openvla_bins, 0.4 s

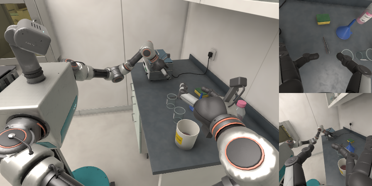R 166 -11 436, -4 -52 85, 98 14 13, 48, tips 0 -42 145, 23 102 129, 0 24 147, -23 102 129. L 201 -118 1053, 65 64 41, 3 51 -86, 45, tips 0 39 138, 23 -102 129, 0 -24 131, -23 -102 129. Base. Camera 689, -1 -82 -58

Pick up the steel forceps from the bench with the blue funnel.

128 128 128 128 128 128 51 128 139 128 128 128 128 128 127 128 128 128 128 169 176 152 134 73 143 60 128 120 126 128 128 128 128 129 128 128 128 128 128 128 128
